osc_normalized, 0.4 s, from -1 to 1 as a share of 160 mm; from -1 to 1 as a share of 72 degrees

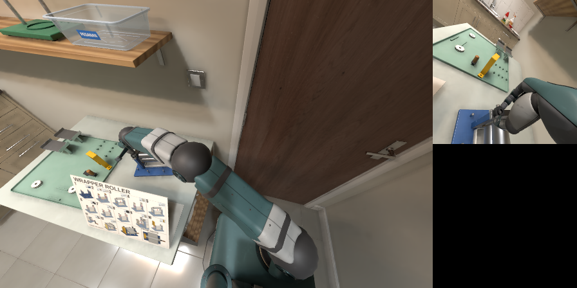R 322 705 164, 0 0 -100, 37 93 0, 9, tips 15 30 124, 15 63 125, 7 45 62. Base. Camera 12 189 803, 59 13 -80, 21 -98 0

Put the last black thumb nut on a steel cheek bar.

[0.000, 0.000, 0.000, 0.000, 0.000, 0.000, 0.85, -0.006, -0.053, 0.013, -0.005, 0.037, 0.012, 0.000, 0.000, 0.000, 0.000, 0.000, 0.000]
